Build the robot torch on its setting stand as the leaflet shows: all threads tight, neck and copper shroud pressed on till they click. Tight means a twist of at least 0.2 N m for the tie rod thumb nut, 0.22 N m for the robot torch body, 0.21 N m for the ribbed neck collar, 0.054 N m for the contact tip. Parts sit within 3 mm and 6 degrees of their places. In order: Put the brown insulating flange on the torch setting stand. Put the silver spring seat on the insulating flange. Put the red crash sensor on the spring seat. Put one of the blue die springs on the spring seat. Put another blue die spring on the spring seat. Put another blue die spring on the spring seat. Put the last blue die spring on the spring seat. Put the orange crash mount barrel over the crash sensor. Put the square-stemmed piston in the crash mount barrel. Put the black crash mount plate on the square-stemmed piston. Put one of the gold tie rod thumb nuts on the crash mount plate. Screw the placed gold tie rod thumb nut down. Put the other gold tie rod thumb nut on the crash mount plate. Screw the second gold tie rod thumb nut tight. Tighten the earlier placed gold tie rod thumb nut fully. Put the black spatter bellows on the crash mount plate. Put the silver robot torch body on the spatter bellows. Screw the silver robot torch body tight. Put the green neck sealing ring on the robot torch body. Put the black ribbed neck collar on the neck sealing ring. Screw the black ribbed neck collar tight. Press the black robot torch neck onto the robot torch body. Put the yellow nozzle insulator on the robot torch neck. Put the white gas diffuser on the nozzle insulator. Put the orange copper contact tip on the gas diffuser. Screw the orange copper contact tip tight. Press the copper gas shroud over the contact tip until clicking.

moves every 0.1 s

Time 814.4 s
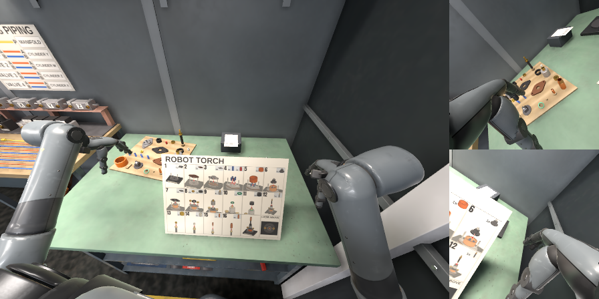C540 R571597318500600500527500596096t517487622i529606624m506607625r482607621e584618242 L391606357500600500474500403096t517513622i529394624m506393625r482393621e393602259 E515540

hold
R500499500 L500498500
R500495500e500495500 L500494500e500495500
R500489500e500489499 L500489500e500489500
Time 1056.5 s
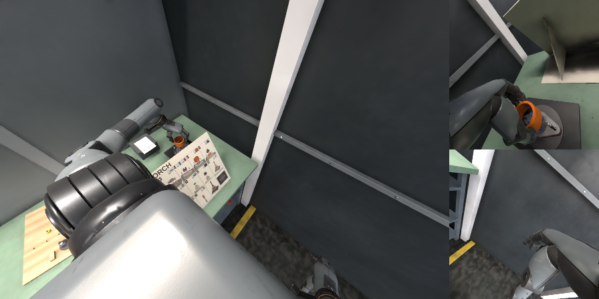C551 R577677244500600500564500577096t517487622i529606623m506607625r482607621e521603151 L436658391500600500400500491050t517488624i526421625m506421624r486457556e409586308 E540552

Lt500486498i500507499m500507499
hold
hold
L500504499
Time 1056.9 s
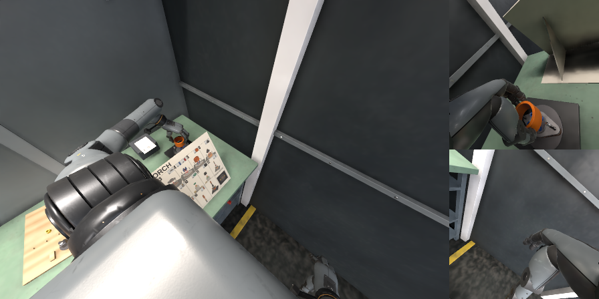C551 R577677244500600500564500577096t517487622i529606623m506607625r482607621e521603151 L436658391500600500400500491050t516488623i526422625m506421625r486457556e409586308 E540552

L499507498
L499507499
L499505500500500501500
L501507500500500503500
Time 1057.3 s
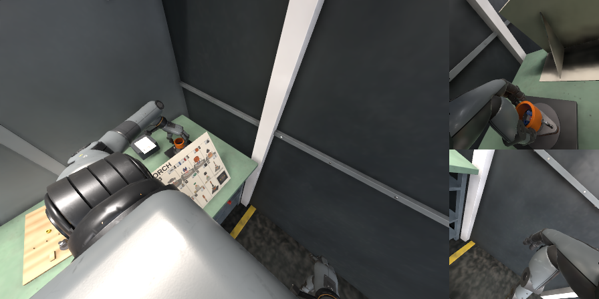C551 R577677244500600500564500577096t517487622i529606623m506607625r482607621e521603151 L436661391499600500400499491050t516488623i526422625m506421625r486457556e410587308 E540552

L503508500500500505500
L503507500500500506500
L503505500500500505500t502486499m500507499
L502504500500500503500
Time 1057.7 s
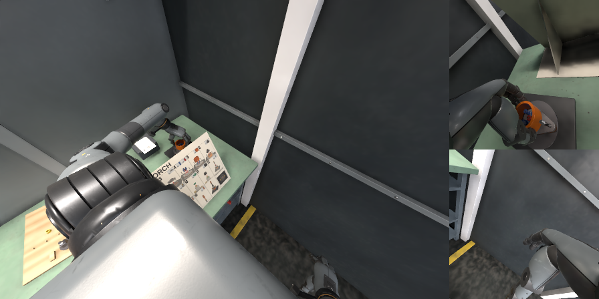C551 R577677244500600500564500577096t517487622i529606623m506607625r482607621e521603151 L437665391492600499401492491050t516488623i526422625m506421625r486457556e411588308 E540552

L501504500
hold
L498501500
hold
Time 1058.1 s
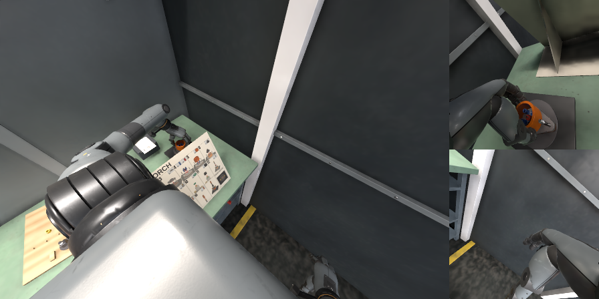C551 R577677244500600500564500577096t517487622i529606623m506607625r482607621e521603151 L436666391491600500401491491050t516488623i526422625m506421625r486457556e411588309 E540552

L498500499
L498501499500500499500
L498501500500500498500
L499502500500500497500
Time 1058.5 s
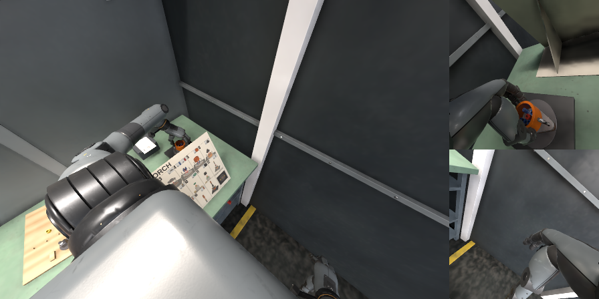C551 R577677244500600500564500577096t517487622i529606623m506607625r482607621e521603151 L436666391494600500401494491050t516488623i526422625m506421625r486457556e411588309 E540552

L499503500500500496500
L499504500500500496500
L500504499500500496500
L500504499
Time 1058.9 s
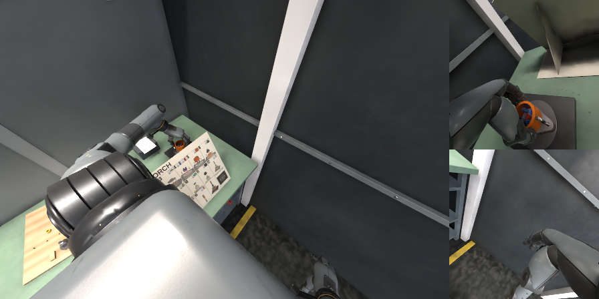C551 R577677244500600500564500577096t517487622i529606623m506607625r482607621e521603151 L436666391500600500400500491050t516488623i526422624m506421625r486457556e413589309 E540552

L500504500
hold
hold
L500502500
L500500500
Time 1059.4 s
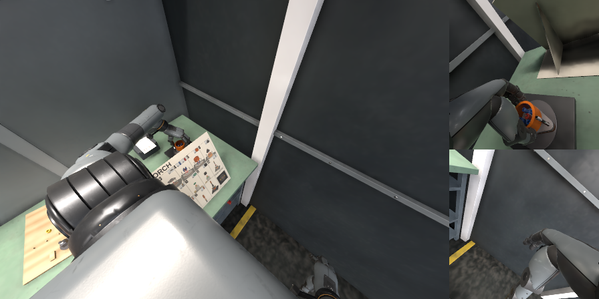C551 R577677244500600500564500577096t517487622i529606623m506607625r482607621e521603151 L436666391500600500400500491050t516488623i526422624m506421625r486457556e413589309 E540552

L501500501
Lt503485498
hold
L501500500
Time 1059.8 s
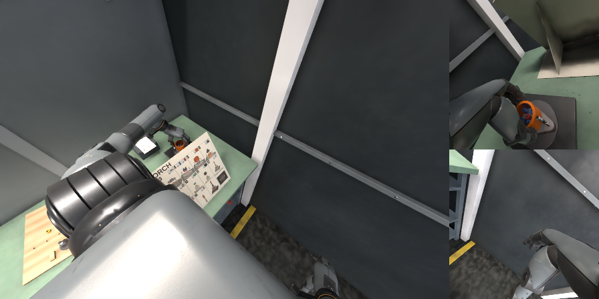C551 R577677244500600500564500577096t517487622i529606623m506607625r482607621e521603151 L436666391500600500400500491050t517488623i526422624m506421625r486457556e413589309 E540552

hold
hold
Lt500486499
L501501500
hold
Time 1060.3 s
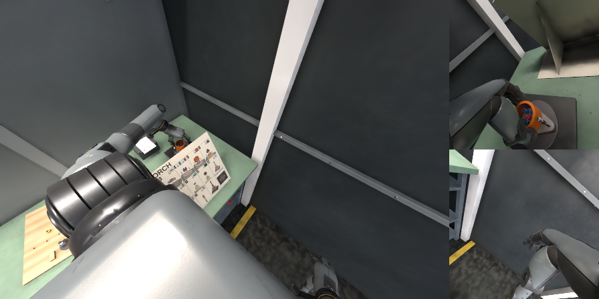C551 R577677244500600500564500577096t517487622i529606623m506607625r482607621e521603151 L436666391500600500400500491050t517488623i526422624m506421625r486457556e413589309 E540552

L501502500
hold
L500503500
L500503501
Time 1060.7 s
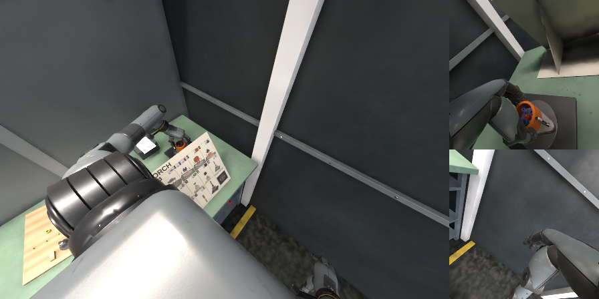C551 R577677244500600500564500577096t517487622i529606623m506607625r482607621e521603151 L436667391500600500400500491050t517488624i526422624m506421625r486457556e413590309 E540552

L500502500
L500501500
L500501500
L500501500
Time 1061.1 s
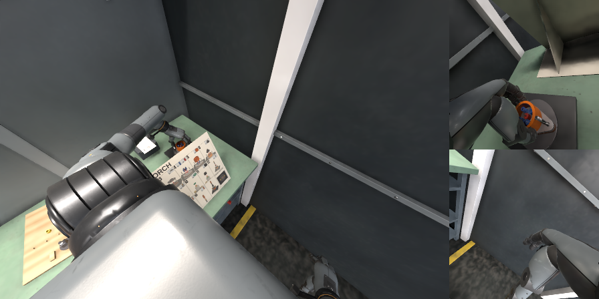C551 R577677244500600500564500577096t517487622i529606623m506607625r482607621e521603151 L436668391500600500400500491050t517488624i526422624m506421625r486457556e414590310 E540552

hold
hold
L500501499t501493500i500503500m500503500
Lt501500500i500501500m500501500
Lt500501500i500499500m500499500
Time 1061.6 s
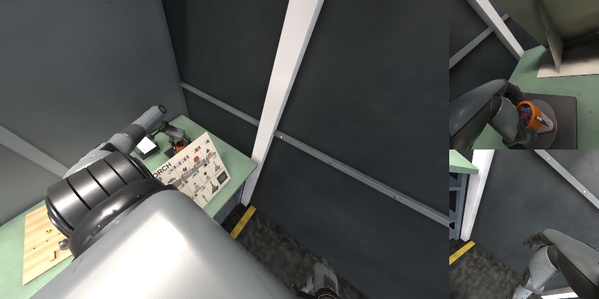C551 R577677244500600500564500577096t517487622i529606623m506607625r482607621e521603151 L436668391500600500400500491052t517489624i526421625m506420625r486457556e414590310 E540552

Lt500501500i500498500m500498500
Lt500502500i500498500m500498500
Lt500503500i500497500m500497500
Lt500506500i501493500m500493500r500501504
Lt500504500r500502506
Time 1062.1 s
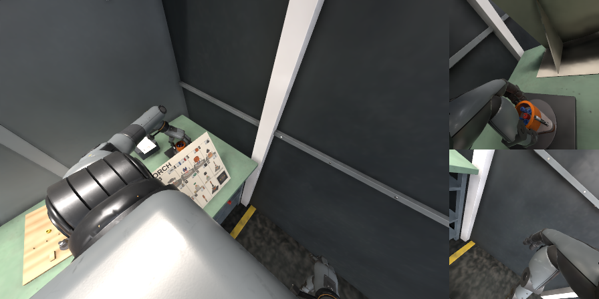C551 R577677244500600500564500577096t517487622i529606623m506607625r482607621e521603151 L436668391500600500400500491060t517493624i527417625m506416625r487458557e414590310 E540552

Lt500502500r500502507
Li500498500r500501505
L500498500r500500505
L501494500r500500503
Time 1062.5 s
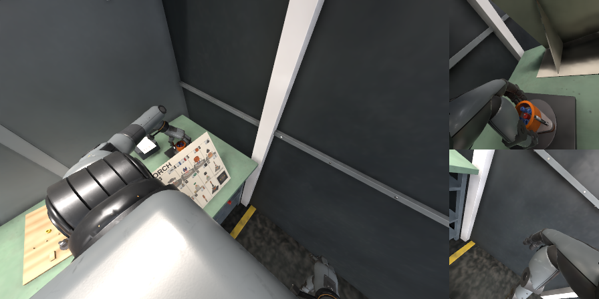C551 R577677244500600500564500577096t517487622i529606623m506607625r482607621e521603151 L436668391500600500400500491066t517495624i527412625m506412625r487460565e414590310 E540552

L500490501r500500503
L500486501r500500501
L496485494500504500500
L488487483500511500500
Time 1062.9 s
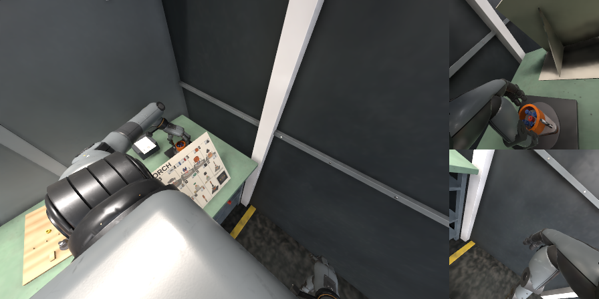C551 R577677244500600500564500577096t517487622i529606623m506607625r482607621e521603151 L436663390500600500400500493067t517495624i527412625m506412625r487460567e411588308 E540552

L481489473500519500500
L476491465499524499500e485488490
L473493461499527499500e484486489
L472495460499528500500
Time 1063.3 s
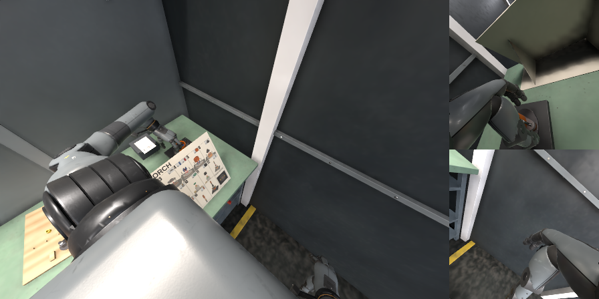C551 R577677244500600500564500577096t517487622i529606623m506607625r482607621e521603151 L426659376500600500404500527067t517495624i527412625m506412625r487460567e404583303 E540552

L474496461499528500500
L475496463499526500500
L479497469499522500500
L484498477499516500500
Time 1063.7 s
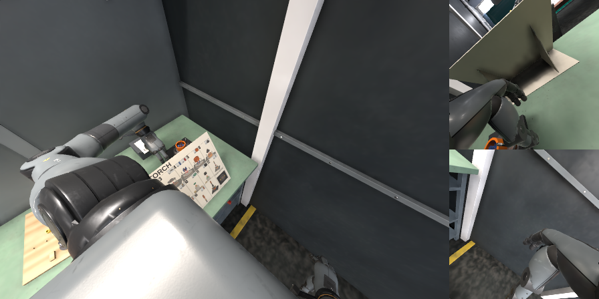C551 R577677244500600500564500577096t517487622i529606623m506607625r482607621e521603151 L415657360500600501421500561067t517495624i527412625m506412625r487460567e398578297 E540552

L491500486499510500500
hold
L499500499
hold
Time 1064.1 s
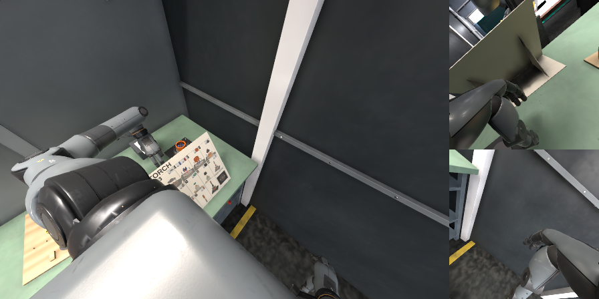C551 R577677244500600500564500577096t517487622i529606623m506607625r482607621e521603151 L413657357500600500426500568067t517495624i527412625m506412625r487460567e397577295 E540552

L500500500
B498500500
B492500500
B484500501
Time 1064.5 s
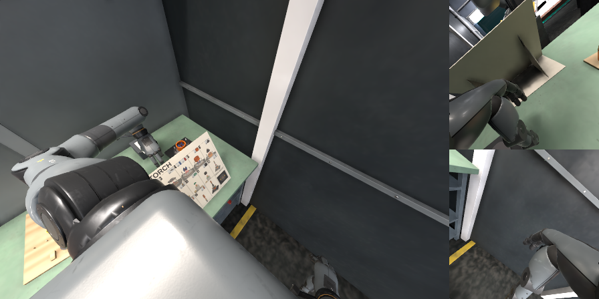C551 R577677243500600500564500577096t517487622i529606623m506607625r482607621e520603150 L412657356500600499426500567067t517495624i527412625m506412625r487460567e397577294 E540552

B475500501
B466500501
B458500500
B452500500
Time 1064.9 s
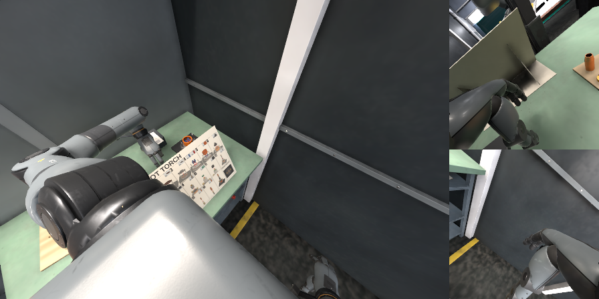C551 R577677244500600500564500577096t517487622i529606623m506607625r482607621e521603151 L412657357500600499426500567067t517495624i527412625m506412625r487460567e397577295 E540552

B447500500
B441500501
B437500501
B434500501
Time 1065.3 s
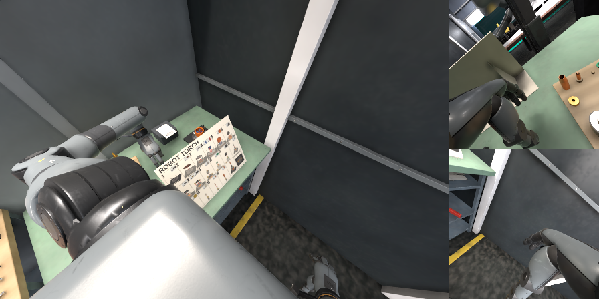C551 R577677244500600500564500577096t517487622i529606623m506607625r482607621e521603150 L412657357500600499426500567067t517495624i527412625m506412625r487460567e397577295 E540552

B432500501
B431500501
B430500500
B432500500
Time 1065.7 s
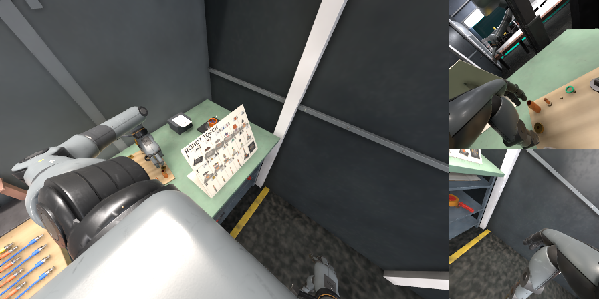C551 R577677244500600500564500577096t517487622i529606623m506607625r482607621e521603151 L412657357500600500426500567067t517495624i527412625m506412625r487460567e397577295 E540552

B435500501
B439500501
B443500501
B449500500
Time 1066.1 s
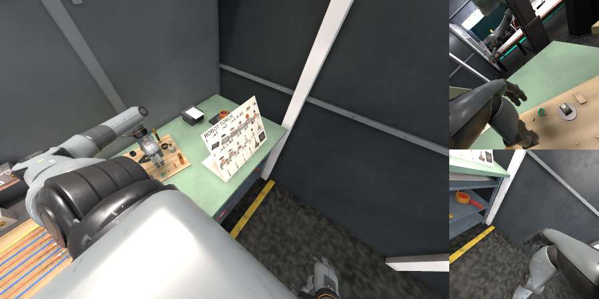C551 R577677244500600500564499577096t517487622i529606623m506607625r482607621e521603151 L413657357500600500426500567067t517495624i527412625m506412625r487460567e398577295 E540552

B456500500
B463500500
B471500500
B479500500
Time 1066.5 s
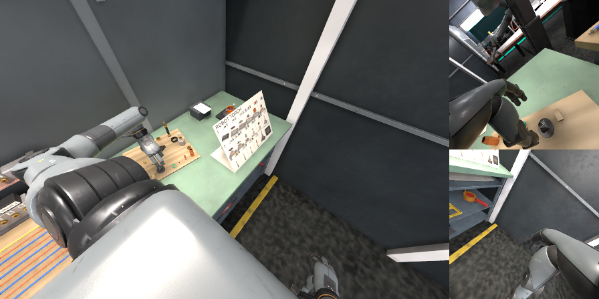C551 R577677244501600501564499577096t517487622i529606623m506607625r482607621e522603152 L413657357500600500426500567067t517495624i527412625m506412625r487460567e398577296 E540552

B487500500
hold
hold
hold
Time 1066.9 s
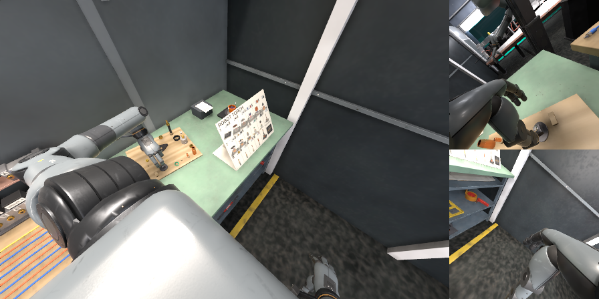C551 R577677244500600500564499577096t517487622i529606623m506607625r482607621e521603151 L413657357500600500426500567067t517495624i527412625m506412625r487460567e397577295 E540552

hold
hold
hold
hold
